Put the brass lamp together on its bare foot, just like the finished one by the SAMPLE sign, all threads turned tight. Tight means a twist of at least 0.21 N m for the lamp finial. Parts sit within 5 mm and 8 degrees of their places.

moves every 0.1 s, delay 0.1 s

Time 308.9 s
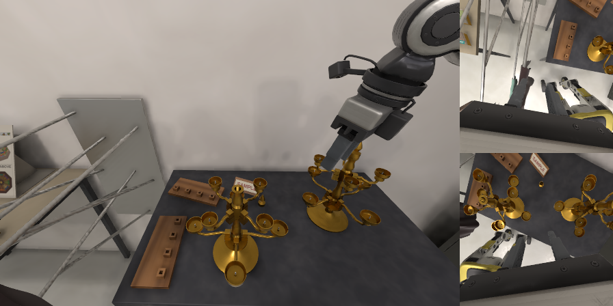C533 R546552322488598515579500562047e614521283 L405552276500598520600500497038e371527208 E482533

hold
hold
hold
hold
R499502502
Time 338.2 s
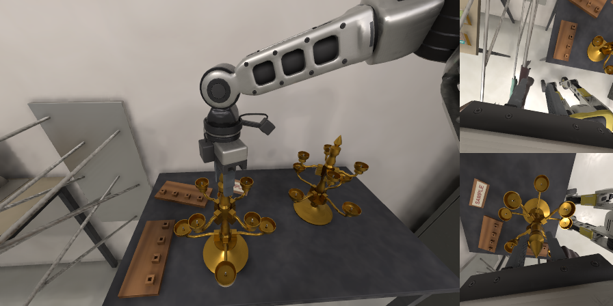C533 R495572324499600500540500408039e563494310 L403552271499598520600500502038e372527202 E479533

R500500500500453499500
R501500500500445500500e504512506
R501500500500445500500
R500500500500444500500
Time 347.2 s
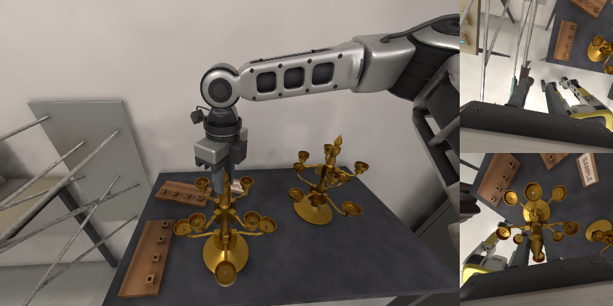C533 R495572324500600500571500570027e566507316 L403551271499598520600500502038e372527202 E479533

R500500499500550500500
R500500499500550499500e497490496
R500500499500550499500
R500500499500550499500e496489495
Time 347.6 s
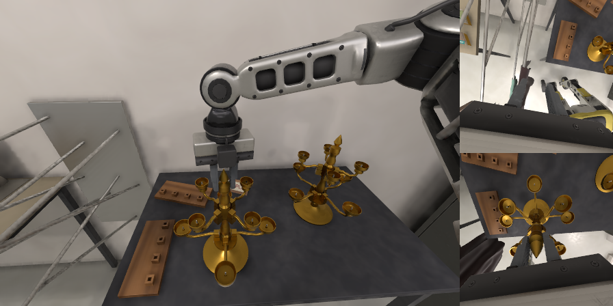C533 R495573324500600500599500511027e566504315 L403551271499598520600500502038e372527202 E479533

R500500499500549500500
R500500499500549500500e495489495
R500500499500550499500
R499500499499550499500e494487494
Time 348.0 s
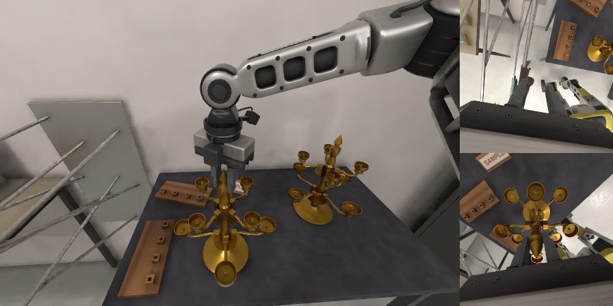C533 R495573324500600500574500433027e564498312 L403552271499598520600500502038e372527202 E479533

R499500499499546500500
R499500499500529500500
hold
hold
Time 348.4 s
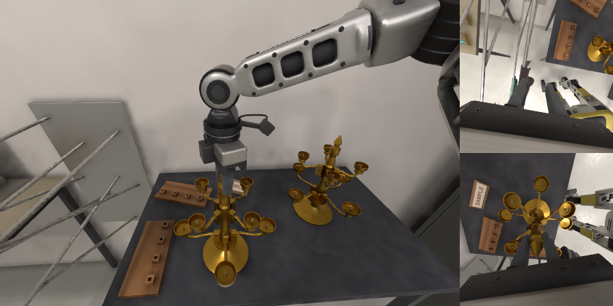C533 R495573324500600500538500407027e563495311 L403552271499598520600500502038e372527201 E479533

R499500499500500500500
hold
hold
R500500500500500500500
hold
hold
hold
R500500500500500500512
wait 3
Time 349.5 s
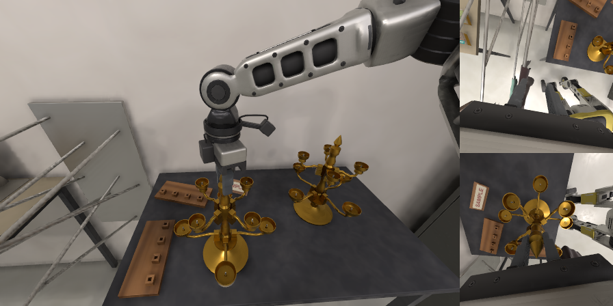C533 R496573324500600500537500407027e563495311 L403552271499598520600500502038e372527202 E479533

hold
hold
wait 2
R499500499500476500500
R499499499500452500500
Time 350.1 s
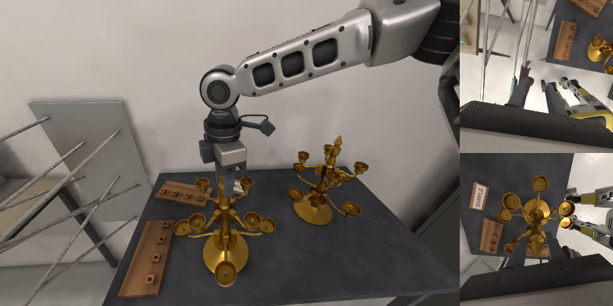C533 R496573324500600500537500407039e563495311 L403552271499598520600500502038e372527202 E479533

R499499500500445500500e504511506
R500500501500445500500
R500500500500445500500
R500500500499445501500e504511505
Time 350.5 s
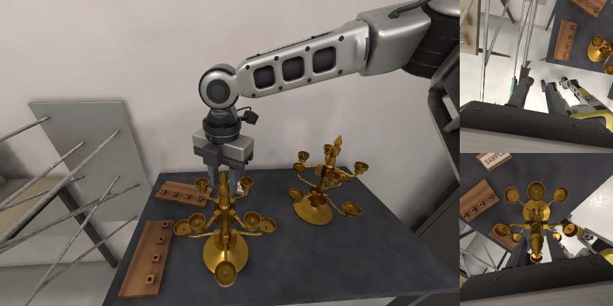C533 R495573324500600500595500469039e565502314 L403552271499598520600500502038e372527202 E479533

R500500500500445500500
R500500500500445500500
R500501500500445500500e502509504
R500500500500445500500
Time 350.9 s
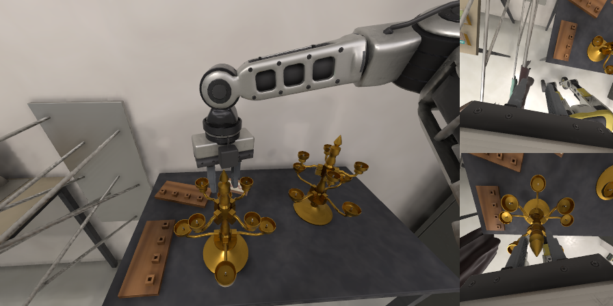C533 R495573324500600500592500540039e566506316 L403552271499598520600500502038e372527202 E479533

R500500500500445500500
R500500500500445500500e501508503
R500500500500445500500
R500500500500445500500
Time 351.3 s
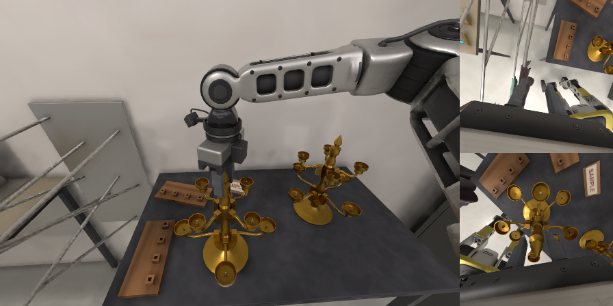C533 R495573324500600500532500595039e567509317 L403552271499598520600500502038e372527201 E479533

R500500500500445500500e501508503
R500500500500445500500
R500500500500445501500e501506502
R500501500500448501500
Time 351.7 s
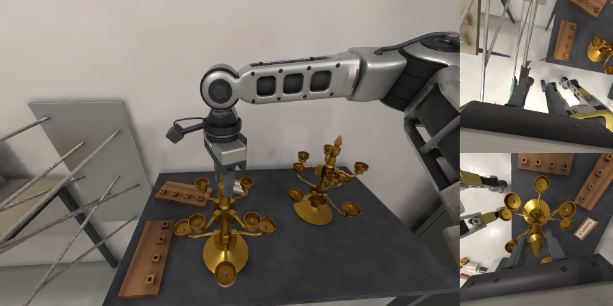C533 R495573324500600500451500587039e567513319 L403552271499598520600500502038e372527202 E479533

R500500500500468500500
R500500500500489500461
hold
hold
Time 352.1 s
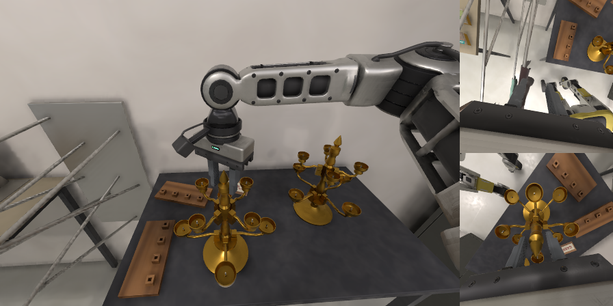C533 R495573324500600499415500553034e567515319 L403552271499598520600500502038e372527201 E479533

hold
hold
hold
R499500500500521500504
R499500500500542500500e499494498
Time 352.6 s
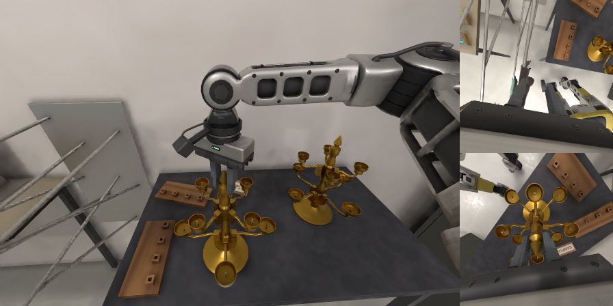C533 R495573324500600499418500557027e567515320 L403552271499598520600500502038e372527201 E479533

R499500500500549500500
R500500500500549499500e499491497
R500500500500549499500
R500500500500547500500
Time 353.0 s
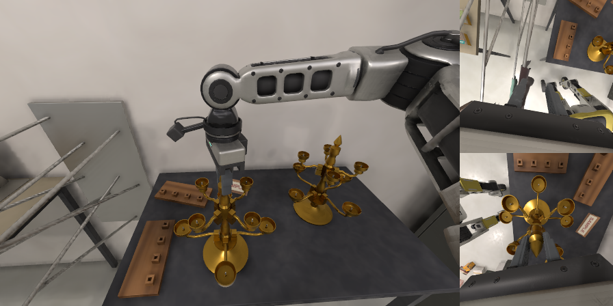C533 R495573324500600500486500599027e567511318 L403552271499598520600500502038e372527202 E479533

R500500500500536500500
R500500500500524500500e499494498
R500500499500518500500
R500500499500516500500
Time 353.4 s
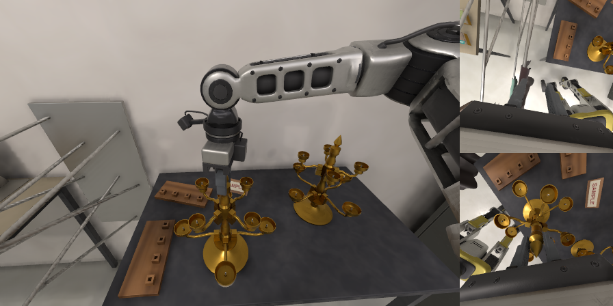C533 R495573324500600500529500596027e567509318 L403552271499598520600500502038e372527202 E479533

R500500499500516500500
R500500499500518500500
R500500499500530500500e498494498
R500500499500543500500
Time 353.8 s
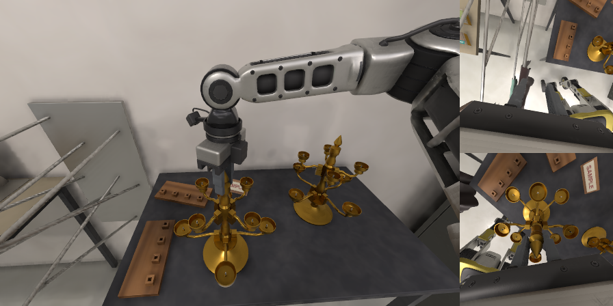C533 R495573324500600500552500585027e567509317 L403552271499598520600500502038e372527201 E479533

R499500499500548500500e497491496
R499500499499549500500
R499500499499550500500
R500500499500550500500e497489496
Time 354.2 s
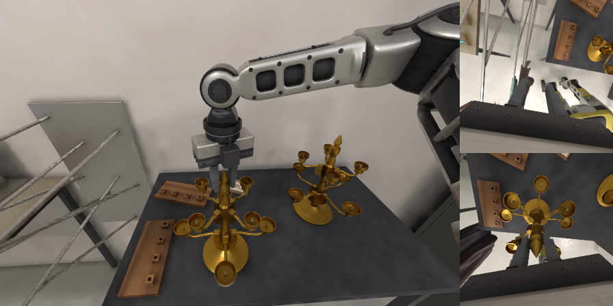C533 R495573324500600500596500530027e566505316 L403552271499598520600500502038e372527202 E479533

R499500499500550500500
R499500500500548500500
R499500501500536500500e497491495
R500500500500524500500
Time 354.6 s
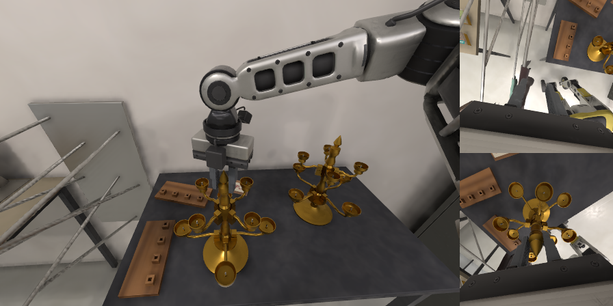C533 R495573324500600500590500456027e564500314 L403552271499598520600500502038e372527201 E479533

R500500500500519500500
R499500500500517500500
R500500500500517500500
R500500500500520500500
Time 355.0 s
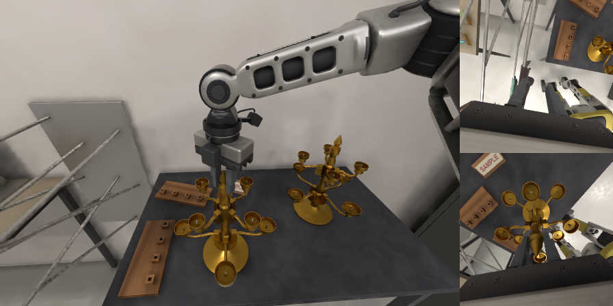C533 R495573324500600500578500437027e564499313 L403552271499598520600500502038e372527202 E479533

R500500500500496500500
hold
hold
hold
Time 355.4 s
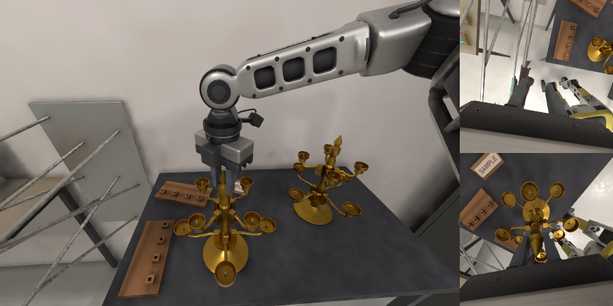C533 R495573324500600500578500437027e564499313 L403552271499598520600500502038e372527201 E479533

hold
R500500500500521500500e497493496
R500500500500543500500
R500500500500551500500
R500500500500548500500e494488493
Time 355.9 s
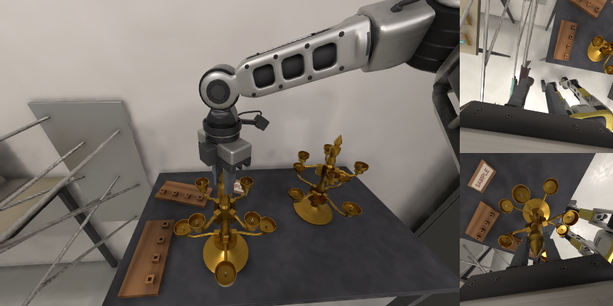C533 R495573324500600500547500412028e563496311 L403552271499598520600500502038e372527202 E479533

R500500500500530500500
R501500500500511500500
hold
hold
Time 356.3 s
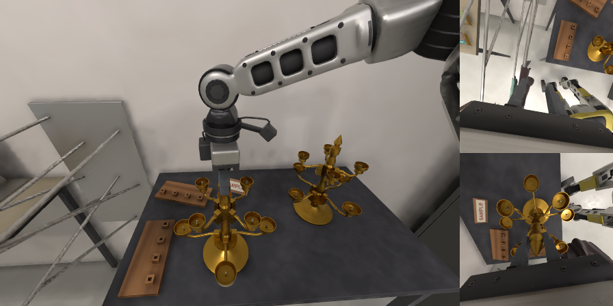C533 R495573324500600500513500401027e562494310 L403552271499598520600500502038e372527202 E479533

R500500499500501500512
hold
R500500500
hold
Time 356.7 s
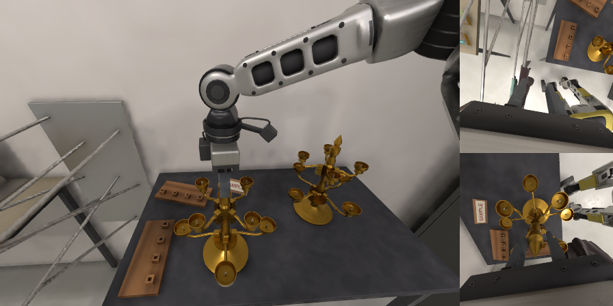C533 R495573324500600500512500401039e562494310 L403552271499598520600500502038e372527202 E479533

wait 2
R500482500
R500463500500498499500
R500453500500487498500
R501453500500475498500
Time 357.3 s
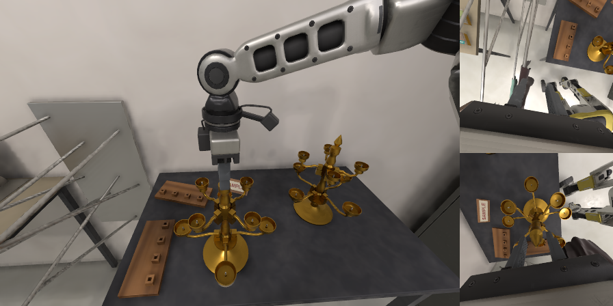C533 R495565324500600500513500401039e563492308 L403552271499598520600500502038e372527202 E479533

R507459501501468497500e507493493
R515468501502465497500e511495493
R523480500502463497500e520502495
R528490500502463497500e526508497
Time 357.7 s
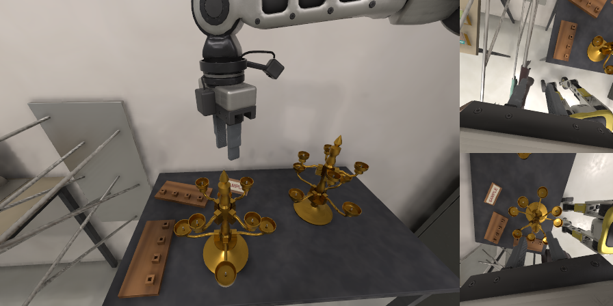C533 R498547324503600502555500416039e567489305 L403552271499598520600500502038e372527202 E479533

R530497501502463497500e529511497
R530501501503463498500
R529503500503463498500
R528504500503464499500
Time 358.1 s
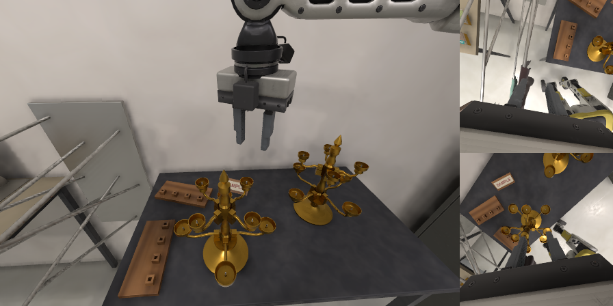C533 R511545324504600509591500459039e579494303 L403552271499598520600500502038e372527202 E479533

R528505501503464499500
R529506501503463499500e534523489
R529507500503464500500e534526486
R530508499503466501500e533530484
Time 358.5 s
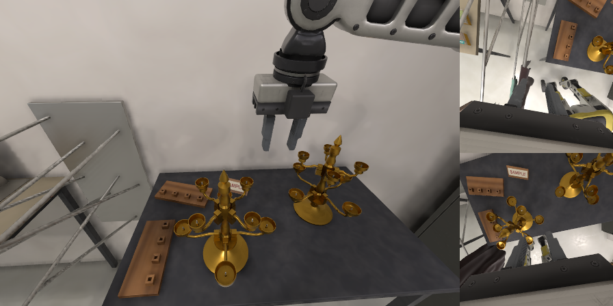C533 R524547324498599514599500513039e594504300 L403552271499598520600500502038e372527201 E479533

R529508499503470501500
R527507500502475500500
R523507500501481500500
R518506499501486500500
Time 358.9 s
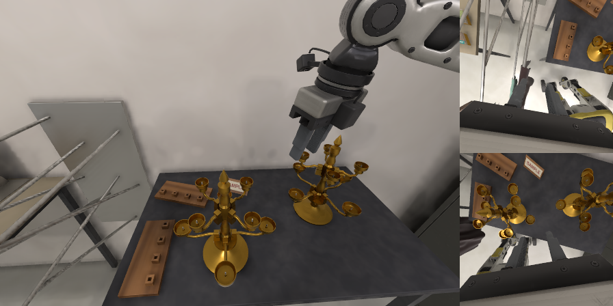C533 R536550324490598516583500555039e607517293 L403552271499598520600500502038e372527202 E479533

R510503499501492500500
R504501500500498500500
hold
hold
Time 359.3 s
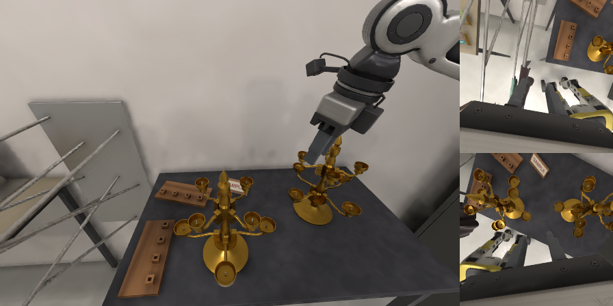C533 R542552324487598515575500566039e611523290 L403552271499598520600500502038e372527202 E479533

hold
hold
hold
hold
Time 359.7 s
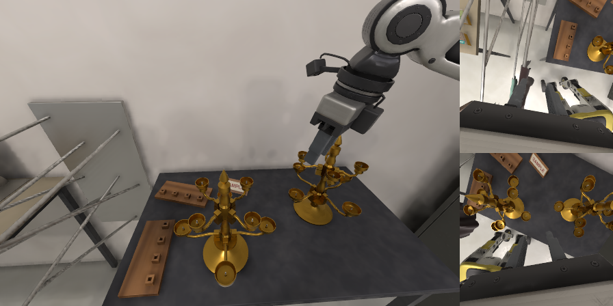C533 R542552324487598515575500566039e611523290 L403552271499598520600500502038e372527202 E479533

hold
hold
hold
hold
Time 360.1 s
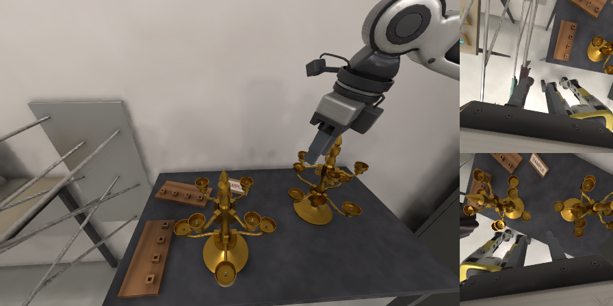C533 R542552324487598515575500566039e611522290 L403552271499598520600500502038e372527202 E479533

done
